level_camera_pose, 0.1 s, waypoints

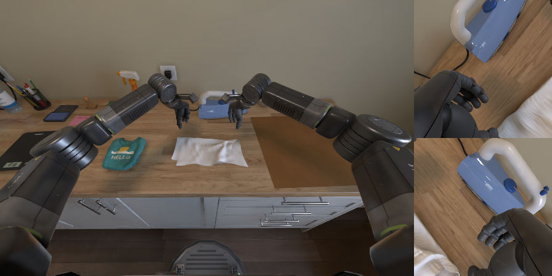R 127 474 517, 5 98 -17, -29 18 94, 39, tips 15 20 124, 21 74 125, 4 74 126, -12 75 122, -28 77 109. L -109 473 518, -5 99 -16, -30 -17 -94, 40, tips 15 -20 124, 21 -74 125, 4 -74 125, -12 -75 122, -27 -77 109. Base. Head 0 48. Camera 1481, 0 74 67, 100 0 0
R532619379505598483471518594039t500500500i500500500m500500500r500500500l500500500 L473618380495599484470483406040t500500500i500500500m500500500r500500500l500500500 B500500500 E500500

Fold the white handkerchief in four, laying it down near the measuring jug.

R532618378505599487467514593039 L473618378495599486467485407039 E499499
